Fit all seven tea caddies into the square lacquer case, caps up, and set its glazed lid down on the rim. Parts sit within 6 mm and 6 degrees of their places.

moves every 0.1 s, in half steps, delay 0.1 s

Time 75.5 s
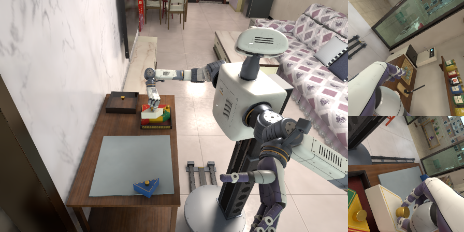C539 R474723542477595477556494418008t514529624i516559625m506544571r491538559l479539557e547681582 L534602308408507461461464585096t515512623i521394624m504394625r487393622l472396602e638628333

R500534500
R500530500
R499524502
R499520504
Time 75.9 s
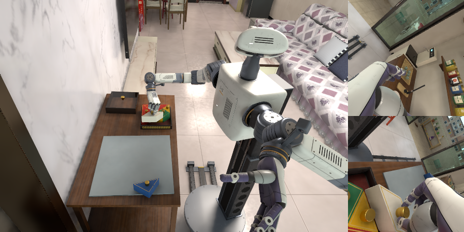C539 R474730542477595477556494418008t514529624i516559625m506544571r491538559l479539557e547683580 L534602308408507461461464585096t515512623i521394624m504394625r487393622l472396602e638628333

R499520504
R499522504
R499522502
R500522500
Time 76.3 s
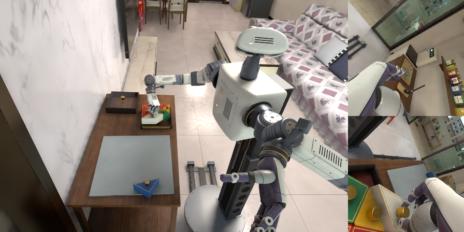C539 R473735543477595477556494418008t514529624i516559625m506544571r491538559l479539557e547685579 L534602308408507461461464585096t515512623i521394624m504394625r487393622l472396602e638628333

R500522500
R500520500
R500518500
R498514499
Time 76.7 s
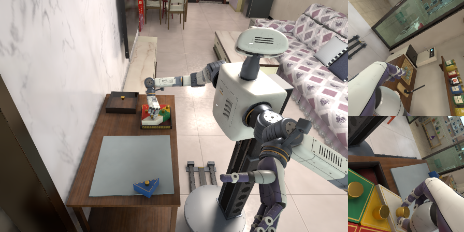C539 R473739543477595477556494418008t514529624i516559625m506544571r491538559l479539557e547686578 L534602308408507461461464585096t515512623i521394624m504394625r487393622l472396602e638628333

R498508499
hold
hold
Rt503523492i503478491
Rt501508498i501492498
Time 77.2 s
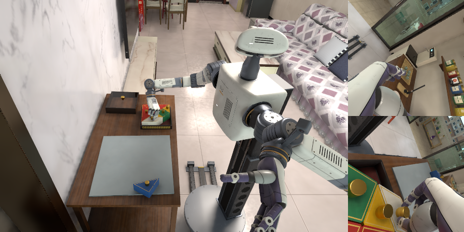C539 R473742542477595477556494418008t514529624i516559625m506544571r491538559l479539557e546687577 L534602308408507461461464585096t515512623i521394624m504394625r487393622l472396602e638628333

Rt500499500i500501500
Rt500497500i500503500
R499498502t500495500i500504500
R500496500t501484500i500518499m500500502r500500502l500500501
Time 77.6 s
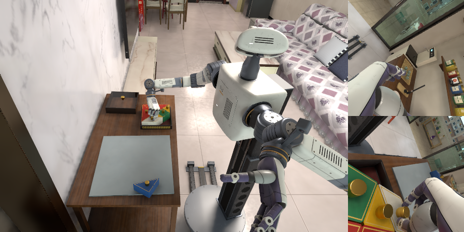C539 R473742542477595477556494418011t514527624i516562626m506544571r491538559l479539557e546687577 L534602308408507461461464585096t515512623i521394624m504394625r487393622l472396602e638628333

R501482498t501488500i500520499r500502505
R501466496t501493500i500513499l500500502
R500454483500502500500i499503500m500500502r500501503
R500450463500504500500i499498500
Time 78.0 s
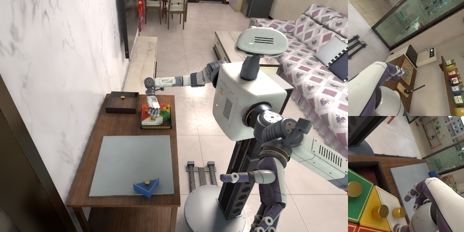C539 R473739542477595477556494417032t515515624i516579625m506544573r491539563l479539558e547686578 L534602308408507461461464585096t515512623i521394624m504394625r487393622l472396602e638628333

R502460436500508500500r499500502
R502476415500510500500i500499500
R502490399498510499500r500501501
R499498394497510501500
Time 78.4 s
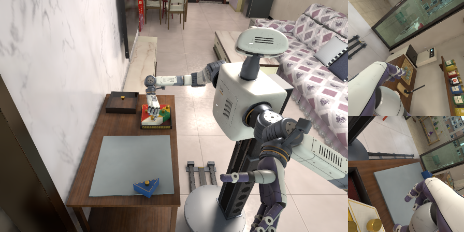C539 R474730533476595479553494415031t515515624i515579625m506544574r490539565l479539559e547687577 L534602308408507461461464585096t515512623i521394624m504394625r487393622l472396602e638628333

R500500392499512502500r500501500
R501500395500512500500
R502500393500512500500
R501500390497512501500
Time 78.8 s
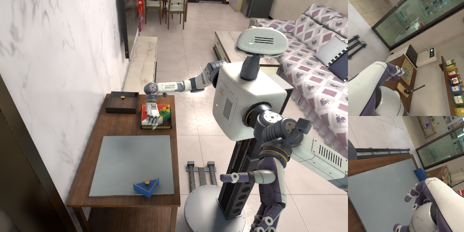C539 R474730508474595481545495411031t515515624i515579625m506544574r490540566l479539559e544693571 L534602308408507461461464585096t515512623i521394624m504394625r487393622l472396602e638628333

R501498390497512501500e478540446
R501500390499510502500e475542438
R502500393500510500500e475538434
R500500392500512500500e476536432
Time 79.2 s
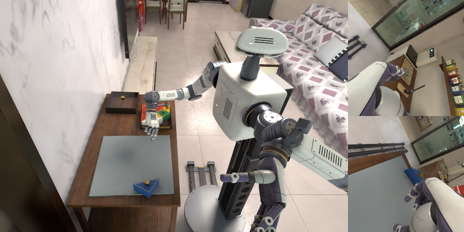C539 R474730484472595483537494407031t515515624i515579625m506544574r490540566l479539559e539701560 L534602308408507461461464585096t515512623i521394624m504394625r487393622l472396602e638628332

R500498392499512502500e477532428
R502500393499512502500e477532422
R502500393500512500500e481528419
R501500390498512499500e480524415
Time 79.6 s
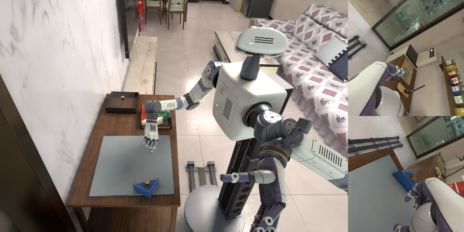C539 R474730462470594486529495404031t515515624i515579625m506544574r490540566l479539559e534709544 L534602308408507461461464585096t515512623i521394624m504394625r487393622l472396602e638628333

R501498390499510502500e484520412
R502500393499510502500
R502500393499512502500
R500500397500512500500e468496433
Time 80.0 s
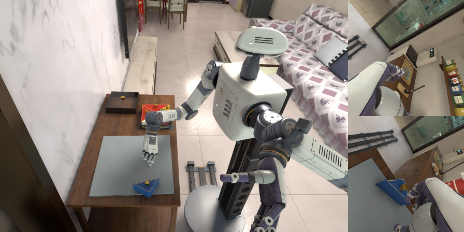C539 R475730441469594488522495403031t515515624i515579625m506544574r490540566l479539559e530713525 L534602308408507461461464585096t515512623i521394624m504394625r487393622l472396602e638628333

R501500406500510500500e453484455
R499504422499508502500e454480471
R501516449497506501500e466482488
R501522470e475486503
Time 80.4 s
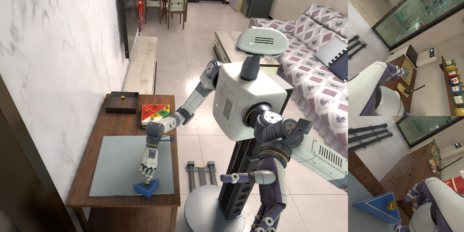C539 R475730418468594491513495401031t515515624i515579625m506544574r490540566l479539559e522711514 L534602308408507461461464585096t515512623i521394624m504394625r487393622l472396602e638628332

R500520489e483490510
R499514497e487492510
R500508500500500500500e493496508
hold
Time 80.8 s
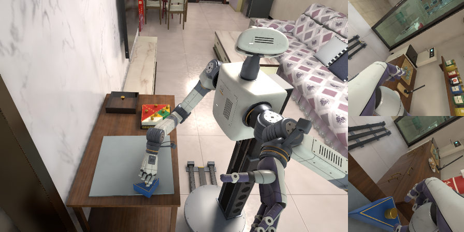C539 R475733414468594491512494401031t515515624i515579625m506544574r490540566l479539559e518708514 L534602308408507461461464585096t515512623i521394624m504394625r487393622l472396602e638628333

hold
hold
R500502500t500505500i500495500
R500508500
R500516500
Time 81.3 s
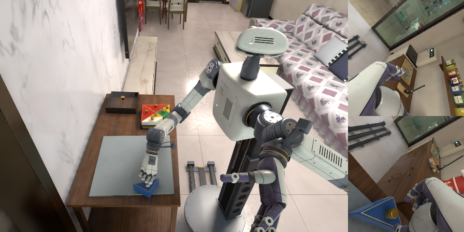C539 R475734414468594491512494401030t515516624i515578625m506544574r490540566l479539559e517708515 L534602308408507461461464585096t515512623i521394624m504394625r487393622l472396602e638628333

R500524500t500504500i500496500
R500528500i500496500
R503526499t500503500i500496500
R503520499t500504500i500496500
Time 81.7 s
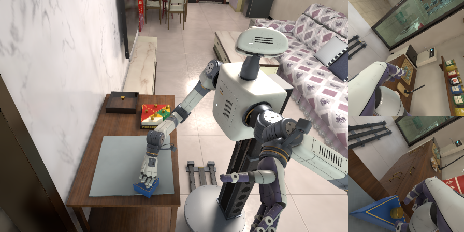C539 R475739414468594491512494401022t515521624i515572625m506544574r490540566l479539559e519709515 L534602308408507461461464585096t515512623i521394624m504394625r487393622l472396602e638628333

R500512500t500504500i500496500
Rt500504500i500496500
R500502500t500504500i500496500
Rt500504500i500496500
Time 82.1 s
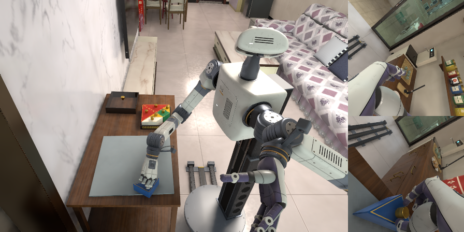C539 R475742414468594491512494401016t515525624i516568625m506544574r490540566l479539559e519709515 L534602308408507461461464585096t515512623i521394624m504394625r487393622l472396602e638628333

Rt500499500i500496500
Ri500496500
Ri500496500
Ri500495500
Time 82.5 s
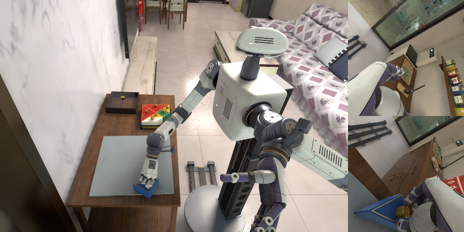C539 R475742414468594491512494401012t515527624i516564625m506544574r490540566l479539559e519709515 L534602308408507461461464585096t515512623i521394624m504394625r487393622l472396602e638628333

Rt500505499i500495499
Rt500512498i501491497m500500499r500499495l500500499
hold
Rt501510498r500498495
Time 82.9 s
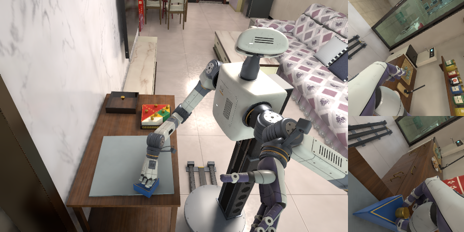C539 R475742414468594491512494401011t515526624i516560625m506544574r490540566l479539559e519709515 L534602308408507461461464585096t515512623i521394624m504394625r487393622l472396602e638628333

Rr500498496
Rt501508498
Ri501491497
hold
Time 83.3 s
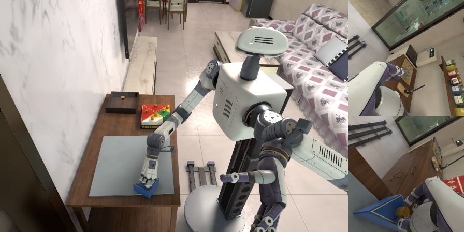C539 R475742414468594491512494401009t515528624i516560625m506544574r490538559l478539558e519709515 L534602308408507461461464585096t515512623i521394624m504394625r487393622l472396602e638628333

hold
hold
hold
R500494500
R499488502
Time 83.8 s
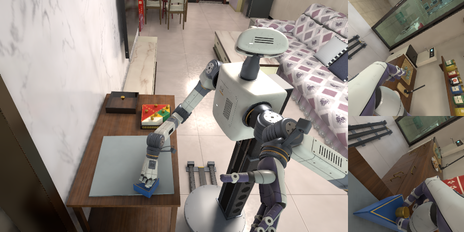C539 R475742414468594491512495401009t515528624i516560625m506544574r490538559l478539558e519709515 L534602308408507461461464585096t515512623i521394624m504394625r487393622l472396602e638628333

R500470504
R504454512
R506442535500496500500
R509440558500492500500
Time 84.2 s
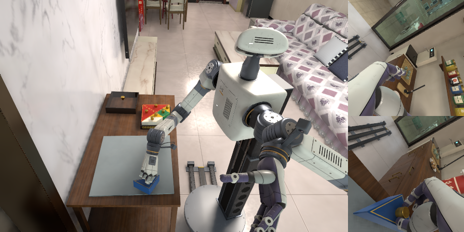C539 R476736415468594491512494401009t515528624i516560625m506544574r490538559l478539558e518708516 L534602308408507461461464585096t515512623i521394624m504394625r487393622l472396602e638628333

R513440581500490500500
R517446593500488500500
R517458604500488500500e508478594
R520472607501488498500e518474600
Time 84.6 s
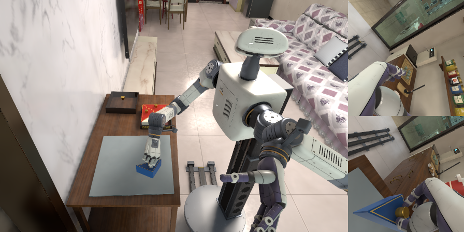C539 R478723433468594488520494402009t515528624i516560625m506544574r490538559l478539558e516705531 L534602308408507462462464585096t515512623i521394624m504394625r487393622l472396602e638628333

R520486607501488498500e525468605
R519496609501486498500e532458608
R518500611501486498500e539450608
R518500611500486500500
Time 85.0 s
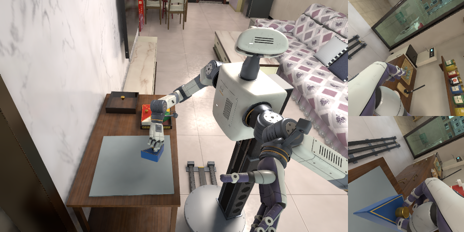C539 R482720456470594485529494405009t515528624i516560625m506544574r490538559l478539558e521698553 L534602308408507462462464585096t515512623i521394624m504394625r487393622l472396602e638628333

R518500611500488500500
R517500608502488501500
R518502611502486501500
R519502609501486498500e546402579
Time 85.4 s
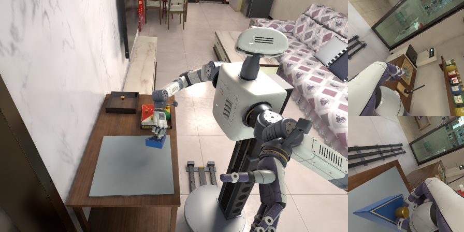C539 R486720480471594482538495408009t515528624i516560625m506544574r490538559l478539558e530683575 L534602308408507462462464585096t515512623i521394624m504394625r487393622l472396602e638628333

R518500606501488498500
R518500600500488500500e528374559
R513500585500490500500e522394541
R511500569500492500500e534456518
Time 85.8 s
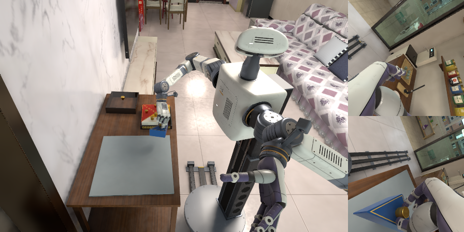C539 R489720502472594480546494412009t515528624i516560625m506544574r490538559l478539558e539659590 L534602308408507462462464585096t515512623i521394624m504394625r487393622l472396602e638628333

R512500561501492498500e557514508
R513500570503492499500
R514500588502490501500
R518500604502488501500
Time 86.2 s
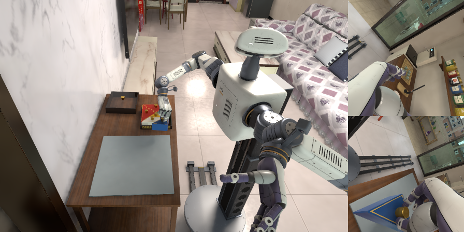C539 R491720513474594478551494414009t515528624i516560625m506544574r490538559l478539558e549657593 L534602308408507462462464585096t515512623i521394624m504394625r487393622l472396602e638628333

R519500609500488500500
R517500604501488498500e551524490
R514502588503488499500e535526488
R511502565503492499500e522514494
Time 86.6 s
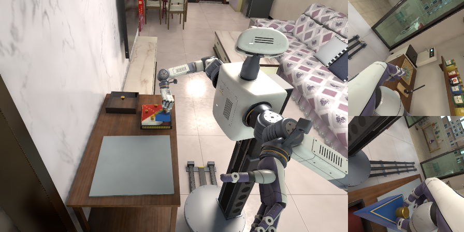C539 R495720535475594475558494419009t515528624i516560625m506544574r490538559l478539558e564663592 L534602308408507462462464585096t515512623i521394624m504394625r487393622l472396602e638628333

R506502539503496499500
R503500519
hold
hold
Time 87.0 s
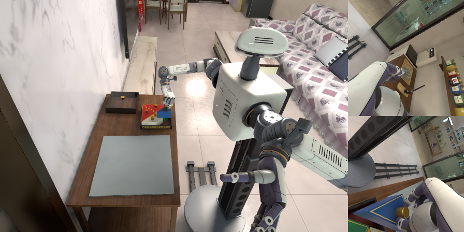C539 R497720545477594475561495421009t515528624i516560625m506544574r490538559l478539558e567665591 L534602308408507461462464585096t515512623i521394624m504394625r487393622l472396602e638628333

hold
R500504500
R501512498502498501500
R501524498
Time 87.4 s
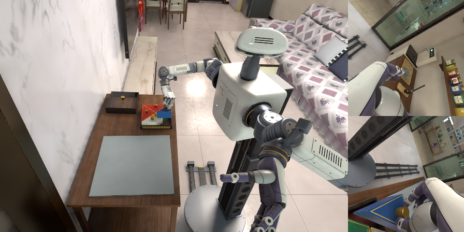C539 R497721545477594476561495421009t515528624i516560625m506544574r490538559l478539558e567665591 L534602308408507461461464585096t515512623i521394624m504394625r487393622l472396602e638628332

R501534498502498501500
R500538500
R500534500
R500528500
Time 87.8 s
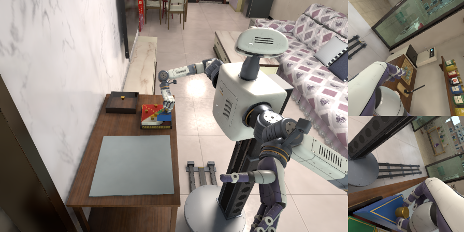C539 R497727545477594477562496422009t515528624i516560625m506544574r490538559l478539558e566666591 L534602308408507461461464585096t515512623i521394624m504394625r487393622l472396602e638628332

R499524502
R497522503e491498501
R496520505
R497520503
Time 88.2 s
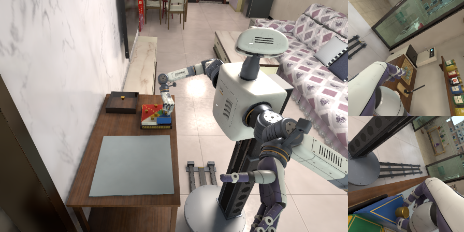C539 R496733545477594476563496422009t515528624i516560625m506544574r490538559l478539558e565667590 L534602308408507461461464585096t515512623i521394624m504394625r487393622l472396602e638628333

R500522500
R500522500
R500520500
R500520500
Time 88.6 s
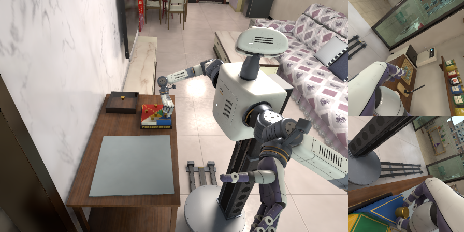C539 R496737546477594476562496422009t515528624i516560625m506544574r490538559l478539558e564668590 L534602308408507461461464585096t515512623i521394624m504394625r487393622l472396602e638628333

R501520498
R500514500
R500508500
hold
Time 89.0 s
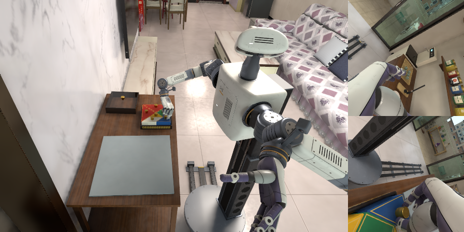C539 R496741546476594476562496422009t515528624i516560625m506544574r490538559l478539558e563670589 L534602308408507461461464585096t515512623i521394624m504394625r487393622l472396602e638628333

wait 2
Rt500504499i501496499
R500498500t500499500i500499500
Rt500498500i500502500
Rt500496500i499504500
Rt500490500i500513500r500500502
R500496500t500485500i500520500l500500501
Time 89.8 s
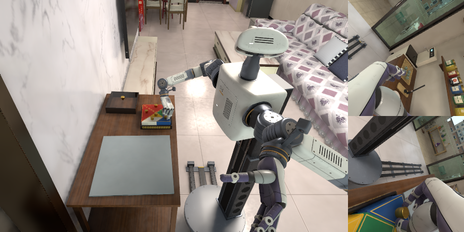C539 R496742545476594476562496422013t515525624i516562625m506544574r490538559l478539558e563670589 L534602308408507461461464585096t515512623i521394624m504394625r487393622l472396602e638628333

R500482500t500489500m500500501r500501505
R499466502500502500500r500501503
R491452507500508500500t500499500
R482450512500514500500r500501501e506484507
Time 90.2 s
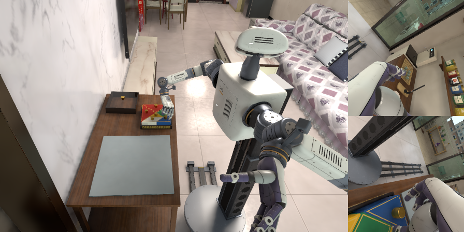C539 R496738546476594477562496422036t515512624i516581625m506544574r490538563l478539559e564669590 L534602308408507461461464585096t515512623i521394624m504394625r487393622l472396602e638628333

R471462519500522500500r500501501
R460478525500530500500
R453490531500534500500r500501501
R450498534500536500500r500501501
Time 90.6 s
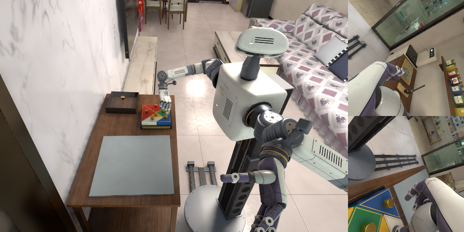C539 R491730549474594480552496415036t515512624i516582625m506544574r490539564l478539559e565667590 L534602308408507461461464585096t515512623i521394624m504394625r487393622l472396602e638628333

R450500534500538500500r500501501
R451500532499538502500r500501501
R451500532499538502500e492502499
R449500531500538500500
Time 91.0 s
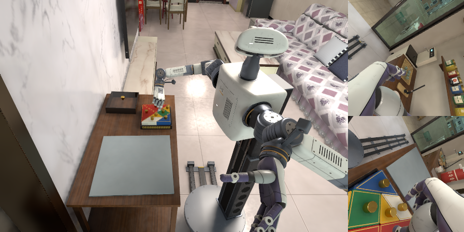C539 R479729557469594488524496403036t515512625i516582625m506544574r490540565l478539559e563669589 L534602308408507461461464585096t515512623i521394624m504394625r487393622l472396602e638628333

R449500531500538500500
R448500533499538502500
R450502534499538502500
R451500532502538501500
